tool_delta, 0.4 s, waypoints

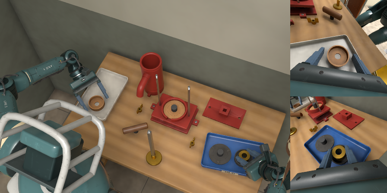R 236 1491 599, -44 62 65, 83 0 56, 40. L -333 1510 862, 45 61 -65, -82 0 -57, 88. Base. Camera 1532, -7 86 50, 100 9 0

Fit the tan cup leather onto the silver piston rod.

R500500500500500500490 L501500499500500500467 B500500500
